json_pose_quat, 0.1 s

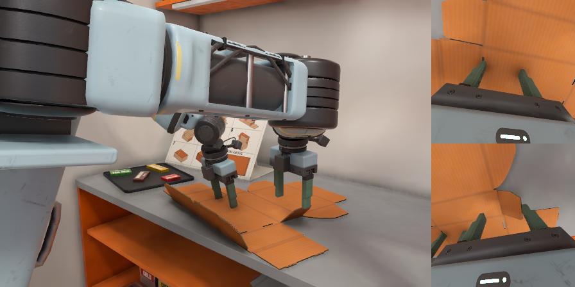R 636 -108 65, 7 1 -100, -17 -98 -2, 78. L 604 90 17, 22 -5 -97, -23 -97 0, 71. Base. Camera -49 -559 361, 67 71 -20, 73 -69 -1
{"right": {"position": [0.636, -0.108, 0.065], "rotation": [0.008, -0.996, 0.087, -0.032], "gripper": 0.078}, "left": {"position": [0.604, 0.090, 0.017], "rotation": [0.014, 0.986, -0.117, 0.114], "gripper": 0.071}, "base": [0.000, 0.000, 0.000]}

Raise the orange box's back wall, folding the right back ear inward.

{"right": {"position": [0.633, -0.126, 0.054], "rotation": [0.017, -0.995, 0.088, -0.032]}, "left": {"position": [0.602, 0.092, 0.003], "rotation": [0.015, 0.986, -0.122, 0.109]}}
